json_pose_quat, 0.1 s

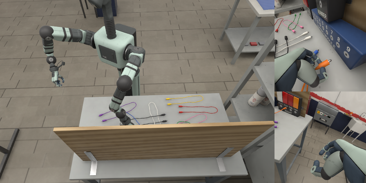R 403 -290 154, -11 41 -91, 97 26 0, 10, tips 14 24 91, 15 55 92, 5 37 63, -9 34 56. L 477 387 33, 57 16 -81, 54 -81 22, 2, tips 14 -29 90, 16 -50 91, 5 -38 53, -9 -36 47. Base. Camera 866 684 1247, -50 -31 -81, -49 87 -3
{"right": {"position": [0.403, -0.290, 0.154], "rotation": [0.172, -0.594, -0.775, -0.132], "gripper": 0.010, "thumb": [0.014, 0.024, 0.091], "index": [0.015, 0.055, 0.092], "middle": [0.005, 0.037, 0.063], "ring": [-0.009, 0.034, 0.056]}, "left": {"position": [0.477, 0.387, 0.033], "rotation": [0.015, 0.899, 0.308, 0.311], "gripper": 0.002, "thumb": [0.014, -0.029, 0.090], "index": [0.016, -0.050, 0.091], "middle": [0.005, -0.038, 0.053], "ring": [-0.009, -0.036, 0.047]}, "base": [0.000, 0.000, 0.000]}

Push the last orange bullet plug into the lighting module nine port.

{"right": {"position": [0.404, -0.289, 0.154], "thumb": [0.014, 0.023, 0.090], "middle": [0.005, 0.036, 0.063]}, "left": {"rotation": [0.016, 0.899, 0.307, 0.311], "gripper": 0.000, "thumb": [0.016, -0.037, 0.086], "index": [0.017, -0.042, 0.087], "ring": [-0.009, -0.036, 0.046]}}
